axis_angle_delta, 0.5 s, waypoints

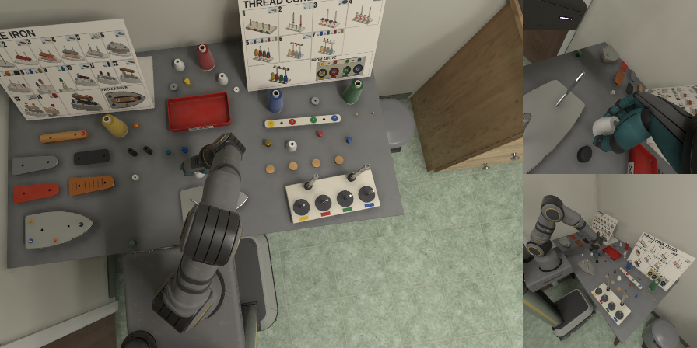R 382 -31 105, 0 0 -100, 10 99 0, 27, tips 13 18 104, 18 58 106, 3 58 105. Base. Camera 152 -180 1095, 19 -3 -98, -15 -99 0

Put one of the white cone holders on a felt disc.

position: -8.5 -19.8 1.0; rotation: -0.01 0.01 -1.00 14.7; gripper: 1.2; thumb: 0.1 1.7 -0.4; index: -0.1 -1.2 -0.3; middle: 0.1 -0.6 -0.1
base: 0.0 0.0 0.0
